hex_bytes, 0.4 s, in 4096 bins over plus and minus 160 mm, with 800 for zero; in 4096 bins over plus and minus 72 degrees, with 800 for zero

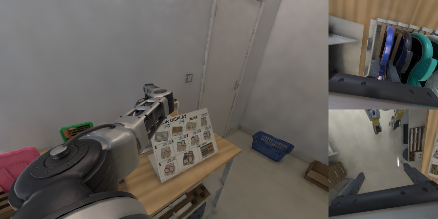R 295 159 -20, 0 100 0, -57 0 82, 110. L -90 374 650, 0 100 0, -50 0 87, 21. Base. Head 55 25. Camera 563, 0 42 91, 100 0 0

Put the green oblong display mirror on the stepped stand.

80080080080080080000081080355E800800800CF0800800800800800
